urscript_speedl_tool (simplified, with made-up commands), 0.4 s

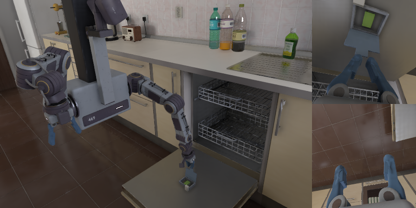R -319 388 626, 0 100 0, 73 0 68, 72. L 142 950 1106, 17 97 16, -68 0 73, 8. Base. Camera 1316, -3 43 90, 100 7 0

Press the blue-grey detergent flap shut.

right: speedl(in_tool([0.000, 0.000, 0.000, 0.00, 0.00, 0.00]), a=5)
right: rq_move(0)
left: speedl(in_tool([-0.047, -0.001, 0.061, 0.00, 0.00, 0.00]), a=5)
left: rq_move(255)
set_base([0.000, 0.000, 0.000])
